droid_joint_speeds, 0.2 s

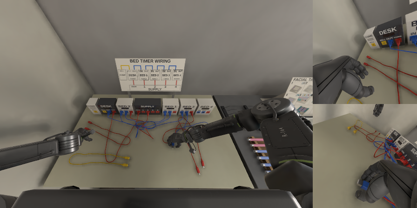R joints 77 38 -139 102 11 -2 61, 352 -110 14, -13 5 -99, 33 95 0, 29, tips 13 19 104, 18 60 105, 3 60 105, -11 60 102, -23 62 92. L joints 82 87 -128 131 13 -64 124, 360 380 133, 10 -10 -99, -71 -71 0, 28, tips 13 -19 104, 17 -60 105, 3 -59 105, -11 -60 102, -23 -62 91. Torso joints 840. Base. Head 0 50. Camera 129 1 705, 64 0 -77, 0 -100 0

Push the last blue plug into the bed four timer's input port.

[0.02, -0.02, -0.03, -0.02, 0.00, 0.04, -0.01, 0.64, 0.000, 0.000, 0.000, 0.000, 0.000, 0.000, 0.000, 0.000, 0.000, 0.000, 0.000, 0.000, 0.000, 0.000, 0.000, 0.00, 0.00, 0.00, 0.00, 0.00, 0.00, 0.00, 0.66, 0.000, 0.000, 0.000, 0.000, 0.000, 0.000, 0.000, 0.000, 0.000, 0.000, 0.000, 0.000, 0.000, 0.000, 0.000, 0.000, 0.000, 0.000, 0.00, 0.00, 0.00]
